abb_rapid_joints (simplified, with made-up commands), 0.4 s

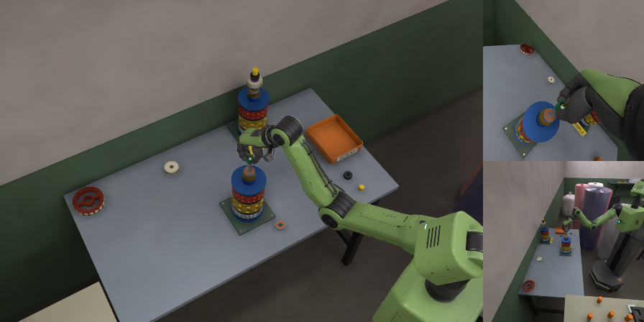R joints 56 -2 83 -103 -2, 679 -131 326, 0 1 -100, 100 6 1, 16, tips 15 31 124, 24 61 126, 7 63 126, -10 42 56. Torso joints 663. Base. Camera 123 600 1590, 37 -45 -81, -76 -65 2
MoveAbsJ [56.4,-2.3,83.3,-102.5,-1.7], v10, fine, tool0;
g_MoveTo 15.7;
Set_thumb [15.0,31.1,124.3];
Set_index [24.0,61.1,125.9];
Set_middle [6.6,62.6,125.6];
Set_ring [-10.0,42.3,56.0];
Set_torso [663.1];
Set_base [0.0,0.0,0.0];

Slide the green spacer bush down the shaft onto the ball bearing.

MoveAbsJ [53.1,-2.3,84.2,-99.5,-1.7], v80, fine, tool0;
g_MoveTo 1.1;
Set_thumb [16.7,46.7,119.4];
Set_index [22.2,51.8,122.9];
Set_middle [6.3,54.7,122.6];
Set_ring [-10.0,42.3,55.9];
